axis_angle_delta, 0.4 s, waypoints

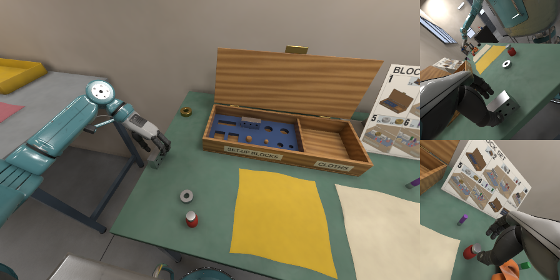R 429 -605 100, 8 -4 -100, 90 -43 9, 42, tips 15 19 125, 21 75 126, 4 75 125. L 449 270 60, -1 -12 -99, 8 99 -12, 46, tips 15 -16 125, 21 -77 125, 4 -77 125. Base. Head 12 48. Camera 148 17 495, 66 14 -74, 21 -98 0

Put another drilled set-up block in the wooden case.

right gripper: 4.2; thumb: 0.0 0.0 0.0; index: 0.0 0.0 0.0; middle: 0.0 0.0 0.0
left position: 0.0 0.0 -1.6; rotation: 0.13 -0.99 0.03 0.1; gripper: 4.6; thumb: 0.0 0.0 0.0; index: 0.0 0.0 0.0; middle: 0.0 -0.1 0.0
base: 0.0 0.0 0.0
